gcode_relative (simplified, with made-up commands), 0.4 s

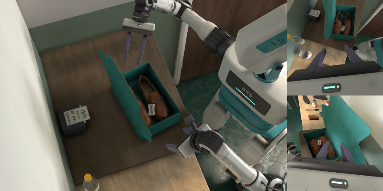R 344 -438 273, 64 42 -65, 64 -76 13, 46. L 452 -55 297, 0 -49 -87, -100 -4 3, 80. Base. Camera 905 260 1722, -30 -34 -89, -75 67 0

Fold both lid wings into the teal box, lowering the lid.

T1 G91 G1 X34.2 Y-81.8 Z28.8 A3.7 B-2.0 C-2.6 S46.1
T2 G91 G1 X16.4 Y-48.6 Z-4.0 A7.1 B-2.8 C-5.2 S79.7
